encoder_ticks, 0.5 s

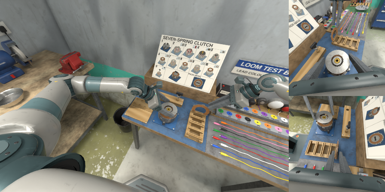R joints 83 50 -92 97 -75 60 -44, 633 -193 118, 4 50 -86, 100 -9 0, 18. L joints 62 44 -78 124 -122 51 16, 548 30 104, 30 -64 -71, -90 -43 1, 100. Torso joints 717. Base. Camera 130 27 633, 63 24 -74, 35 -94 0
2990,2618,1007,3155,1194,2734,1545,18,2756,2553,1157,3464,660,2624,2233,100,717,0,0,2048

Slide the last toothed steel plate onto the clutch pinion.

2990,2618,1007,3155,1194,2734,1545,18,2740,2551,1153,3453,647,2613,2225,92,717,0,0,2048
